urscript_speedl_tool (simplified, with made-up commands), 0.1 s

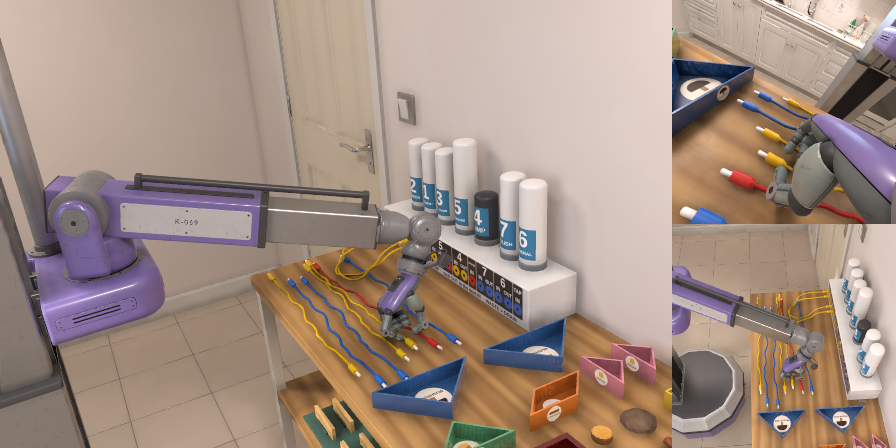R 70 755 1169, 20 96 -20, -90 10 -42, 7, tips 18 29 104, 18 66 105, 6 36 87, -8 31 78, -18 32 70. Base. Camera 767, -4 38 92, 99 11 0

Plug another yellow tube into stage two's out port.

speedl(in_tool([-0.008, 0.001, 0.039, 0.00, 0.00, 0.00]), a=5)
rq_move(237)
set_thumb([0.000, 0.000, 0.000])
set_index([0.000, 0.000, 0.000])
set_middle([0.000, 0.000, 0.000])
set_ring([0.000, 0.000, 0.000])
set_little([0.000, 0.000, 0.000])
set_base([0.000, 0.000, 0.00])
